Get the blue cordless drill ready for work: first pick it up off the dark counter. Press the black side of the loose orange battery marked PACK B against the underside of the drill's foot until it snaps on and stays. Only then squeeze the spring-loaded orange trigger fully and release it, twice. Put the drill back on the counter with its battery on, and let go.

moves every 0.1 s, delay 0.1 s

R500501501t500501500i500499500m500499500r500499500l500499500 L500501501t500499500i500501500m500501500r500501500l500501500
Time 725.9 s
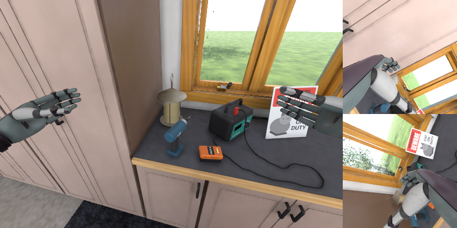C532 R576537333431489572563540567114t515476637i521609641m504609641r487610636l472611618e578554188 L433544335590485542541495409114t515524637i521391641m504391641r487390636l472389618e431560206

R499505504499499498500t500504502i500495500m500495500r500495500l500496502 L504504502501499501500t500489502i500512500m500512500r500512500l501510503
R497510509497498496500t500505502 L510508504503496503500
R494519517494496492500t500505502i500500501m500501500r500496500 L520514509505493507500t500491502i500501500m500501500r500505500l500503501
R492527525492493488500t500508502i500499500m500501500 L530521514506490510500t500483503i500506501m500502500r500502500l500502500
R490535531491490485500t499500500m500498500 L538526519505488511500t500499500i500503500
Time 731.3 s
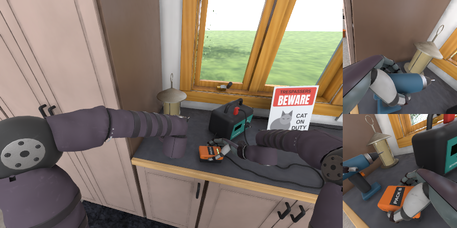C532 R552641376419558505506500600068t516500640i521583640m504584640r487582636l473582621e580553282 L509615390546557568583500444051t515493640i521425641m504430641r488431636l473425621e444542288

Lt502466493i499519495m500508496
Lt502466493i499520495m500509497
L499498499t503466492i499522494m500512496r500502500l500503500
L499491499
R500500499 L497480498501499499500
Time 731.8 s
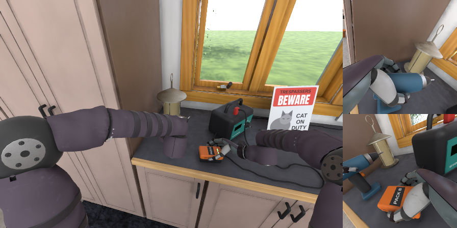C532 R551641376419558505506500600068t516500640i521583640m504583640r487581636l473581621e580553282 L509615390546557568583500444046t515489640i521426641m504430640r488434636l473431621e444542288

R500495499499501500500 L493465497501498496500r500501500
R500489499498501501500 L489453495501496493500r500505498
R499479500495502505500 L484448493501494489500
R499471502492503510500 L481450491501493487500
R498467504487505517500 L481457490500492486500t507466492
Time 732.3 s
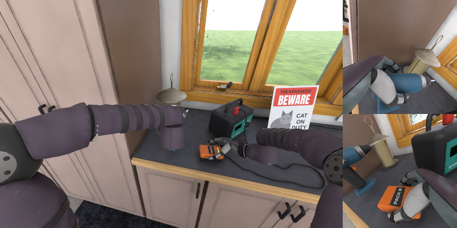C532 R551636376417555504508504600068t515500640i520582640m503583640r487581636l473581621e580551279 L505599389547552571586493449046t512489640i520426641m503429641r487435636l473433621e438540277

R498469505482506522500 L483465491500492487500
R497473505479507525500 L486470492500492487500
R497479504478507526500 L488474492499493488500
R496483503478507527500 L490477491499493489500
R495486503478507527500 L492478491499493489500
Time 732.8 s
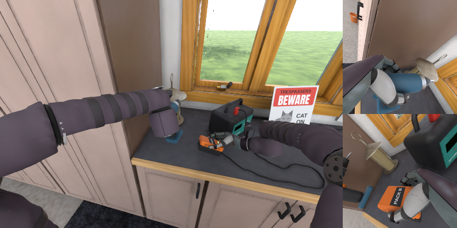C532 R550623378403526502511534594068t515500640i520582640m503583640r487581636l473581621e580553281 L499585386547544576588476459046t513489640i520426641m503430641r487435635l473433621e434540269

R494489502478507527500e500506509 L493480491499494490500
R493491501479507527500 L495481492499494490500
R492492500479507527500 L495482492499494491500
R492493500478507527500 L496483492499494492500
R492494500478507527500m501490498l499498500 L497484491499495492500
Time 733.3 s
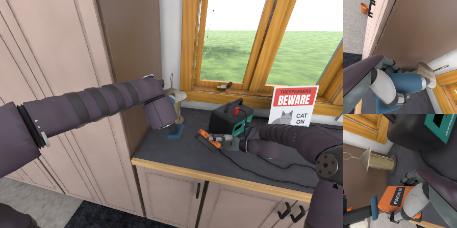C532 R547617380401488510500563577068t515500640i520583640m503583640r487582636l473582621e581555284 L496577383546539580587463468046t513489640i520426641m503430641r487435635l473433621e432540265

R491495499478506527500 L498484492499495492500t508466492r500503499
R490495499479506527500 L498484492499495492500
R489495498479506527500 L499485492499495493500
R489495498478506527500 L499485492499495493500
R488495497478506527500 L500485492499495493500
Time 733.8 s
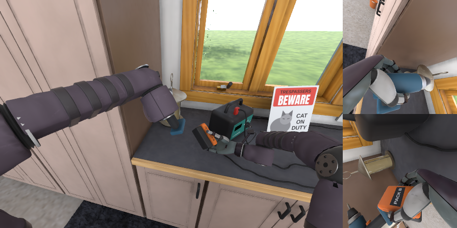C532 R543613381415456528477580555068t515500640i520583640m503583640r487582636l472581621e583556285 L495571381543536583585454476046t514489640i520426641m503429641r487435635l473433621e432540264

R486495497478506527500 L501485492498496493500
R486495497478506527500 L501486493498496493500
R485494497478506527500 L502486493498496494500
R483494496478506527500e496494494 L502486493499496494500
R480493496478505527500 L503487493499496495500
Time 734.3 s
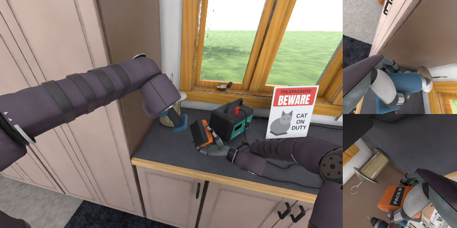C532 R539610382440439552448579532068t516500640i520583640m504583640r487581636l472581620e583555283 L496565379541535584582446483046t514489640i520426641m503429641r487434635l473433621e432540264

R478492495479504527500 L502489494499497496500
R477491495481504524500 L502493495499498497500
R476489495483503521500 L501495497500499498500
R477487495488502515500
R480486495492501509500 L500498498
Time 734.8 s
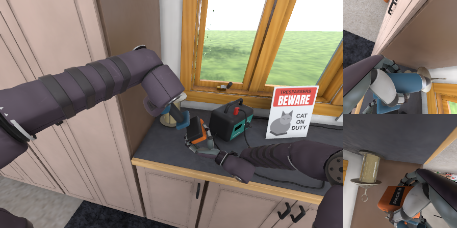C532 R532607382465440572425564517068t516500640i521583640m504583640r487581636l472581620e582553280 L496563377539534585580442486046t514489640i520426641m503429641r487434635l473433621e432540264

R487489497496500505500
hold
Rt499536495l501498500
R500499499 Lt509467492m501513495
hold
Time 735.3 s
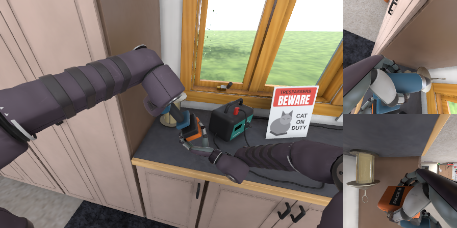C532 R527604381471442576420558513068t517500640i521583640m504583640r487581636l472581620e581551278 L497562377539534585580442486046t514489640i520426641m503429641r487434635l473433621e432540265

hold
hold
Rt498535496
R501499499 L500498497
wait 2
R497497498499501500500
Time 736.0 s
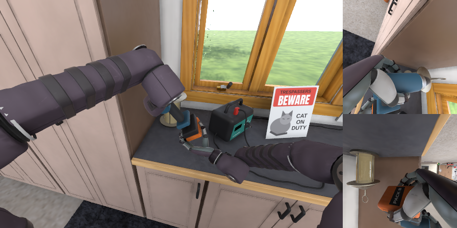C532 R527604381471442576420558513068t516500640i521583640m504583640r487581636l473581620e581551278 L497562377539534585580442486046t515489640i520426641m503430640r487435635l473433621e432540264

R495494497498502500500t497536496i500478496
R492492496498503500500
R492492496498503500500
R492493497498502500500
R494492498
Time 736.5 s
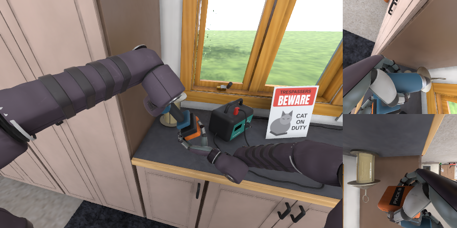C532 R526602381473444578420559514068t516500640i521583640m504583640r487581636l473581620e580549275 L497562377539534585580442486046t515489640i520426641m503430640r487435635l473433621e432540264

R494492498
R495492498
R494491498
R493490498 Lt506467493i499523494
R492490498 L501500498500500499500
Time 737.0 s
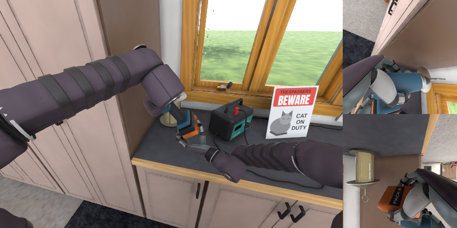C532 R524599380474445579420559514068t516500640i522583640m504583640r488581636l473581620e580548273 L496562377539534586580442486046t516489640i521426641m504430640r487435635l473433621e432540264

R492489499
R493489499
R493490499
R493491498t499535496i498479496m500490498 Lt503467492r500502500
hold
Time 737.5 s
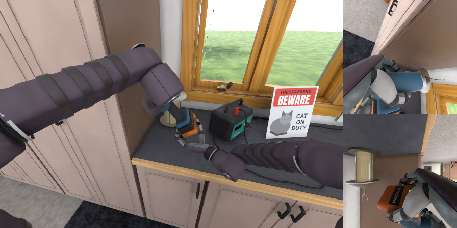C532 R522598380474446580421559514067t518500640i523583640m504582640r488581635l473581620e579547272 L496561377539533586580442486046t517489640i521426641m504430640r487435635l473433621e432540264

hold
hold
R498496499
R501500499
R504504500
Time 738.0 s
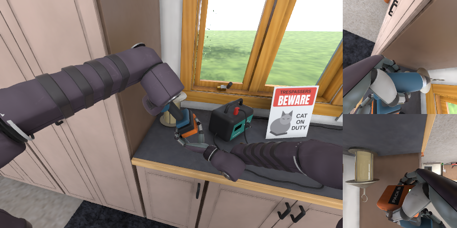C532 R522598380474446580421559515067t520501640i523583640m504582640r488581635l473581620e579547271 L496561377538534586581442487046t517489640i521426641m504430640r487435636l473433621e432540264

R505506500
R505506500 Lt503467493r501503499
R504505499
R503504499
Rt500535496
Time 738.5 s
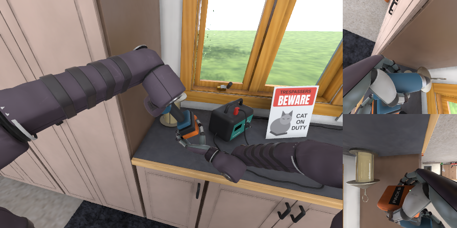C532 R524600380474445579420559515067t518501640i522583640m503582640r487581636l472581621e580548273 L497563377539534586580442487046t514489640i520426641m503430640r487435636l473433621e432540265

R502502499
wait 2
R501501498500500499500t500518499i499489499m501495499r500498500l500499500
Rt501500500i500500501m500499500r500499500l500499500
R500500498t500498500i500502500m500502500r500502500l500502500
Rt499496500i500503500m500504500r500504500l500504500
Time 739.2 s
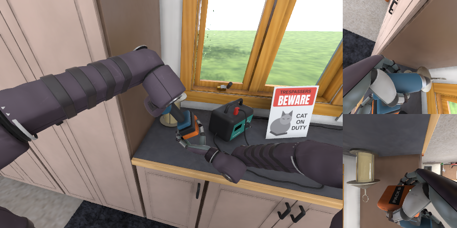C532 R524600380474444579421559515070t519500640i522585641m503583641r487582636l472582621e580548274 L497563377539534585580442487046t514489640i520426641m503430640r487435636l473433621e432540265

R500499499t498490500i500509500m500510500r500510500l500511500
Rt498483499i499519499m501518499r501516501l500525498
Rt498487500i499518499m501518499r501518500l501523497
R501501498i499509499m501511499r500511499l501514496 Lt509466492i500522494r500504499l499502499
R505507495t499500500i500497500m501500500r500502499l501502499
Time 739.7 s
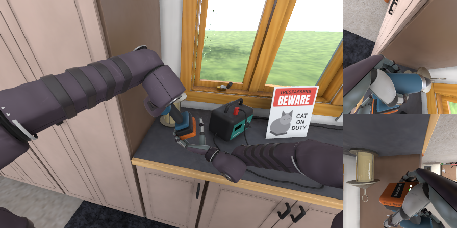C532 R524600380473445579421559515110t516482639i521608640m504606640r488605636l472612617e580548273 L497563377539534586580442487046t511489640i520426641m503429640r487434636l473433621e432540265

R511513491501500498500m500496500r500498500l501499501 Lt510466492
R520521487505501492500i500496501r500498500l501498502
R528524485510502486500l502494503
R531522486515502479500l502494503 L502499498500501500500t511466492
R531517489518503475500m500498501l501495502 L503502499500501502500
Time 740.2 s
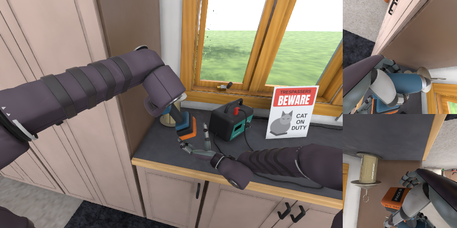C532 R530606376469442576427566520105t515483640i521602641m504603640r488604636l472608619e582549274 L497563377539534586580442486046t511489640i521426641m503429640r487434636l472433620e433540265

R525510493519503472500r500499500 L505505501500502505500
R522505496520503471500l500499500 L507506502501503506500t514465492l500502500
R518501499520503471500e498497495 L508508503500503507500
R515499500521503471500 L509509503500503507500t515465492
R512497500521503471500 L509509503500503507500
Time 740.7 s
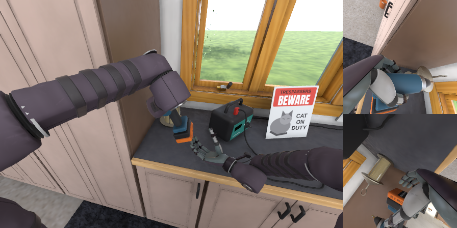C532 R540609374445441559463581547104t515483639i521602641m504601641r488602636l473605621e583549273 L500567379538539584586452483046t511489640i521427641m503429640r487433636l472432621e435540269

R511496501521503471500 L509509504501504507500
R509495501521502471500 L510510504501504508500
R507494502521502471500 L510512504500504509500t515465491l499502500
R505494502521502472500 L510512504500504509500
R503493502521502472500 L510513504500504510500
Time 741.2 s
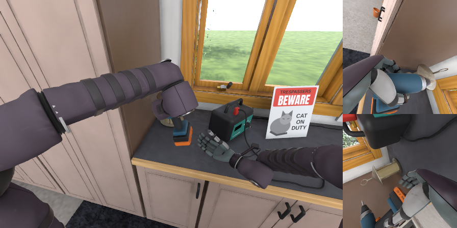C532 R542608374425452546495572569104t515483639i521602641m504601641r488602636l473605621e583548272 L503572381537544582591464479046t513489640i521427641m503430640r487434636l471433621e437540273

R500492502521501472500 L511513504500504510500l501500500
R498492502521501471500t500506500i500495499m500496499r500494500l500495500 L511514505500504511500
R496492503521501471500i500490499 L512515506500505511500
R493491503522501472500t500505500i500495500m500495500r500494500l500495500 L512516506500505512500
R489491504522501472500t499504500i500496500m500495500r500495500l500495500 L512518505500505513500
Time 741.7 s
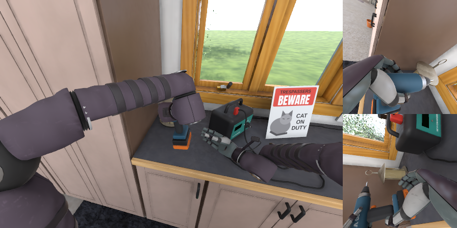C532 R541606375410475535522544587093t515488640i521594640m504597640r488597636l473600621e582547269 L508579384534550580594480473046t515489640i521426641m503430640r487435636l472434621e441540280

R485491504522501473500i500497500m500499500 L512519505501505513500
R480492504520501476500t500512501i500492500m500498500 L512520505501504512500
R476493505517500480500t500505500i500497500m500498500 L510520504500503510500t508465492i499523494m501512496
R475496505513500485500t500498499i500502500 L506515502500502506500
R477498505508500491500t500494499 L502509500500501503500
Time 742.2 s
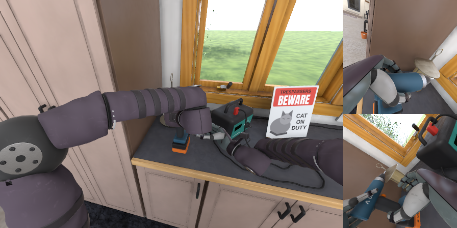C532 R534603377405499532532507594078t515497640i521588640m504593640r488593636l473595621e580546268 L513589387529555578594497467046t518489640i520426641m503431640r487436635l472434621e447541287

R485499502t500496500 L500503498
R492499500502500498500
L500497497500500500500t506466492
hold
hold
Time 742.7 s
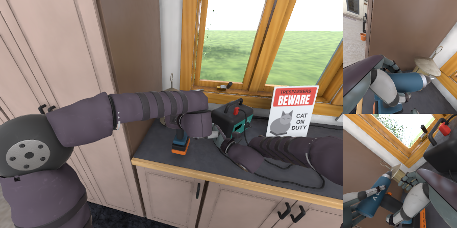C532 R529603378405503532532500595085t515492640i521592640m504592640r488593636l473595621e578546269 L514591387529556578594499466046t517489640i520426641m503431641r487436635l472434621e449541289

R500501499 L499497498
Lt505466492
L499497498500500501500
L499497498
L499497498
